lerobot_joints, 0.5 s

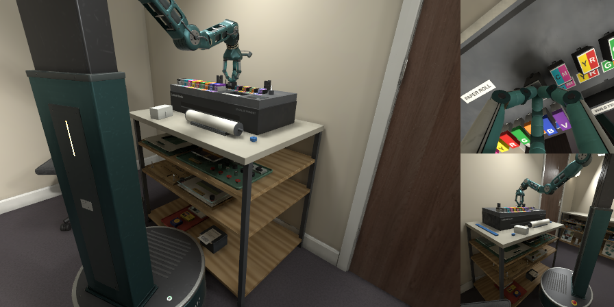R joints 17 41 68 17 -72 155, 638 -136 978, 0 0 -100, -99 -15 0, 2, tips 0 -9 151, 8 5 151, -8 5 151. Torso joints 755. Base. Camera -582 -636 1107, 85 35 -38, 39 -92 2
{"j1.pos": 16.7, "j2.pos": 41.2, "j3.pos": 67.7, "j4.pos": 16.7, "j5.pos": -72.3, "j6.pos": 154.8, "grip.pos": 2, "thumb_x.pos": 0.0, "thumb_y.pos": -9.4, "thumb_z.pos": 151.1, "index_x.pos": 8.3, "index_y.pos": 4.8, "index_z.pos": 150.9, "middle_x.pos": -8.1, "middle_y.pos": 4.7, "middle_z.pos": 151.0, "t1.pos": 755.2, "forward.pos": 0.0, "left.pos": 0.0, "turn_left.pos": 0.0}

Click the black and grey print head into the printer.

{"j1.pos": 16.7, "j2.pos": 41.1, "j3.pos": 62.5, "j4.pos": 17.2, "j5.pos": -67.7, "j6.pos": 153.3, "grip.pos": 0, "thumb_x.pos": 0.0, "thumb_y.pos": 2.6, "thumb_z.pos": 144.8, "index_x.pos": -7.2, "index_y.pos": -4.5, "index_z.pos": 141.4, "middle_x.pos": 7.2, "middle_y.pos": -4.5, "middle_z.pos": 141.3, "t1.pos": 754.4, "forward.pos": 0.0, "left.pos": 0.0, "turn_left.pos": 0.0}
